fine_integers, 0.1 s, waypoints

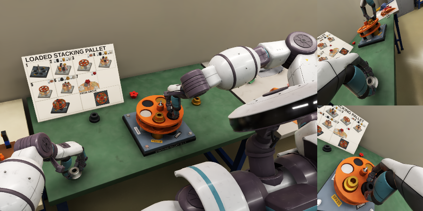R 621 27 153, 1 0 -100, 99 -17 1, 30, tips 22 33 153, 34 82 155, 8 83 155. L 535 467 35, 0 -1 -100, -64 77 -1, 30, tips 22 -33 153, 34 -82 155, 9 -83 155. Base. Camera -185 485 921, 70 -34 -63, -37 -92 8
62087,2700,15276,23955,20217,107,2976,2187,3276,15301,3385,8237,15455,841,8346,15459,53530,46668,3503,10614,-29554,176,2980,2170,-3252,15338,3355,-8219,15464,915,-8325,15497,0,0,0

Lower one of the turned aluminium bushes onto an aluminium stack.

62087,2699,15419,24029,20125,16,3111,2188,3130,15300,3378,8398,15455,842,8501,15459,53529,46667,3500,10614,-29553,175,1480,2218,-4161,15035,3347,-7893,15450,865,-7969,15247,-7,5,-5
